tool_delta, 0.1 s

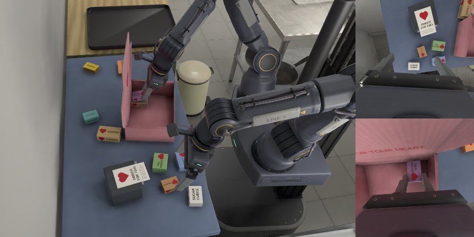R -61 865 907, -39 92 0, -1 -1 100, 37. L 62 753 503, -34 94 1, 2 0 100, 110. Base. Camera 926, 5 74 67, 100 -7 0

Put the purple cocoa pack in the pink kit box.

R494500513501501500515 L500500500 B500500500
